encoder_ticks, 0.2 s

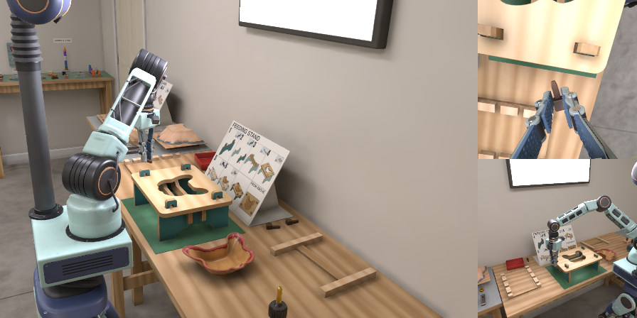R joints -38 46 39 78 -30 66 -37, 311 515 162, 1 2 -100, -89 -45 -1, 17. Torso joints 405. Base. Camera -120 -1078 768, 44 83 -35, 89 -45 4
1619,2567,2495,2935,1710,2797,1632,17,405,0,0,2048

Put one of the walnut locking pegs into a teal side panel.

1620,2486,2461,3045,1767,2748,1849,0,405,0,0,2048
